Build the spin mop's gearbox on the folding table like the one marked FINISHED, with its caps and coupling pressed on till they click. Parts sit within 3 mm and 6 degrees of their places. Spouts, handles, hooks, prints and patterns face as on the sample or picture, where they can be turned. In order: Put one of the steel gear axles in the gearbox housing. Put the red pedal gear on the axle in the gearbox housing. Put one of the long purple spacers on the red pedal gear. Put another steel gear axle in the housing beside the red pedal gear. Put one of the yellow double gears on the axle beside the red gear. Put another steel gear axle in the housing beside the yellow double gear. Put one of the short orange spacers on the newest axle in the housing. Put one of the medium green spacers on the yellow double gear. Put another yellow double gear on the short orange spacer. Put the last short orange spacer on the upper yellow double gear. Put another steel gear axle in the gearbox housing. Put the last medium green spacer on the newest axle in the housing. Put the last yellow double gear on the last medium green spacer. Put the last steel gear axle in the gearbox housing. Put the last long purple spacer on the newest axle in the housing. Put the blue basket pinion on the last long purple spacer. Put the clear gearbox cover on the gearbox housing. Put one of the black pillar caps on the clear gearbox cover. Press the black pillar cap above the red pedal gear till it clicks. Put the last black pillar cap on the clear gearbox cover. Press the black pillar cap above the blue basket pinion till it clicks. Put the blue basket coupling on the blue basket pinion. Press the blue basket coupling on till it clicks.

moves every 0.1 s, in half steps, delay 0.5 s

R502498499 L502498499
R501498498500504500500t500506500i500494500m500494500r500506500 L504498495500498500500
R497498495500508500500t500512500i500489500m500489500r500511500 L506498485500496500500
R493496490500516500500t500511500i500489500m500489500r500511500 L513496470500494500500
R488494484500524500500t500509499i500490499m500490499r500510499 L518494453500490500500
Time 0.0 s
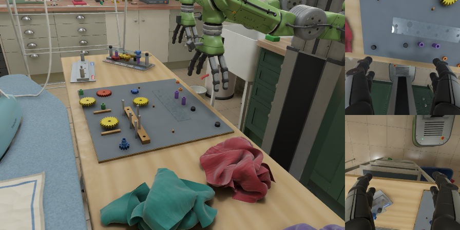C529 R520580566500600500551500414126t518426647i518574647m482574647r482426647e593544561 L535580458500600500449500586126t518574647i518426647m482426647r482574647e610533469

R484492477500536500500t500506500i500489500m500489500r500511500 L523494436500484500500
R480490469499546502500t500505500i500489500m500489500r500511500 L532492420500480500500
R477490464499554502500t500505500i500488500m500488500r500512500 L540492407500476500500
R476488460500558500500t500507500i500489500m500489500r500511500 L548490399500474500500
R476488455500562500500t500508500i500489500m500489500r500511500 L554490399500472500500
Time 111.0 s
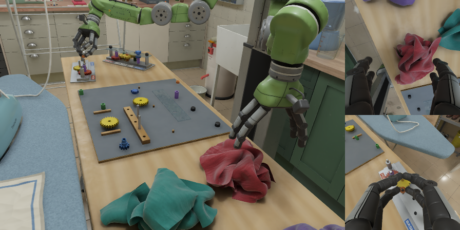C529 R404587541481570431404500526000t518494646i518507646m482513647r482487647e493548577 L560581374500600500400500491126t518574647i518426647m482426647r482574647e582538445

hold
hold
hold
R502504500e500492500
R502514500
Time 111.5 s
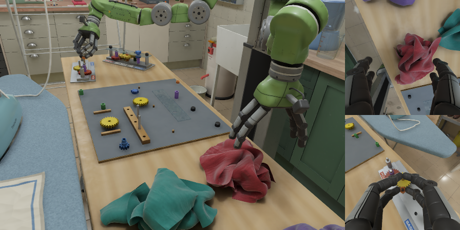C529 R404589541481570431403500526000t518494646i518507646m482513647r482487647e493548577 L560581374500600500400500491126t518574647i518426647m482426647r482574647e582538445

R502522500
R504528501
R502528500
R502530502
R502524502
R502520502
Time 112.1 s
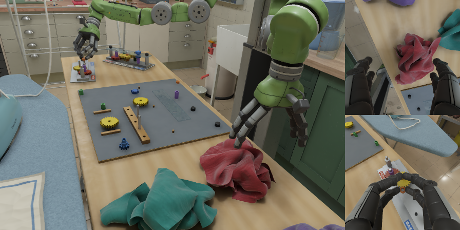C529 R404592541481570431403500526000t518494646i518507646m482513647r482487647e493548577 L560581374500600500400500491126t518574647i518426647m482426647r482574647e582538445

R504512501
R504506501
R502502500t500498500i500501500m500497499r500502499
Rt500491500i500507500m500502499r500498499
Rt500488501i500511501m500506500r500495500
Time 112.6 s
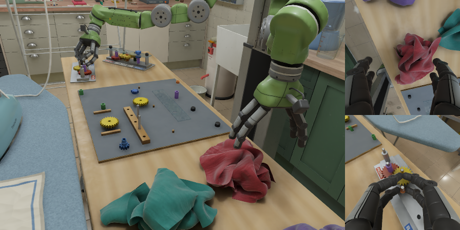C529 R404599542481570431403500526000t518494646i518507646m482513647r482487647e492550577 L560581374500600500400500491126t518574647i518426647m482426647r482574647e582538445

Rt500489501i500510501m500506500r500495500
hold
Rt500498500i500503500
hold
hold
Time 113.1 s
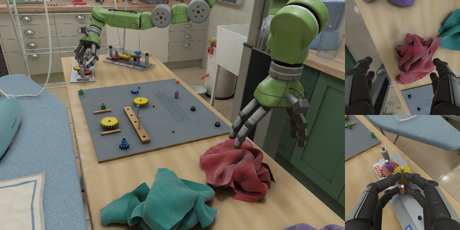C529 R404600541481570431403500526014t518484647i518515646m482516646r482484646e493550577 L560581374500600500400500491126t518574647i518426647m482426647r482574647e582538445

hold
R502490500
R502480500
R502464500
R502454500t500498500i500501500m500501500r500498500
R502448500
R505452495i500501500r500499500
R508456479500502500500
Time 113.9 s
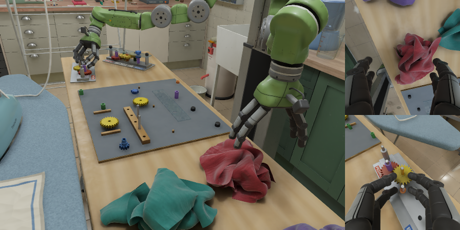C529 R404599541481570431403500526022t518481647i518519647m482520647r482481647e493550577 L560581374500600500400500491126t518574647i518426647m482426647r482574647e582538445

R511464459502502498500
R515472436504504499500
R520478418506504499500
R524484405506506499500
R525488399507506497500
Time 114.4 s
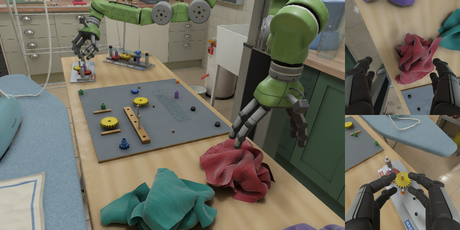C529 R404588541481570431404500526025t518479647i518520647m482520647r482479647e494547576 L560581374500600500400500491126t518574647i518426647m482426647r482574647e582538445

R526494395507506497500
R526496395509506497500
R525500397509506497500
R523500398507506497500
R522504404505506497500
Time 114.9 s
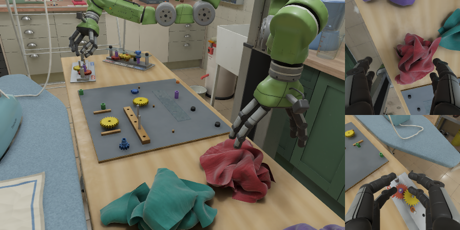C529 R409582521479573436405500531025t518479647i518520647m482520647r482479647e498547566 L560581374500600500400500491126t518574647i518426647m482426647r482574647e582538445

R521508412504506499500
R520514426506506499500
R516518440504504499500
R511524457
R508532475502502500500
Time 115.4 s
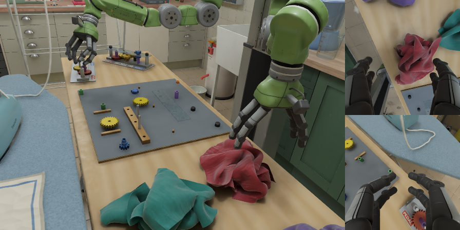C529 R415582491478579443407500536025t518479647i518520647m482520647r482479647e501546553 L560581374500600500400500491126t518574647i518426647m482426647r482574647e582538445

R504534488
R502532498
R502524502
R501516504
hold
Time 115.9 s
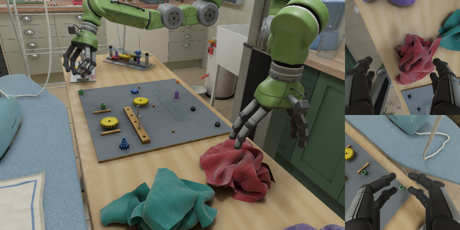C529 R418588476477581447408500539025t518479647i518520647m482520647r482479647e501546545 L560581373500600500400500491126t518574647i518426647m482426647r482574647e582538445

hold
R502498502
hold
R502500502
R502506502
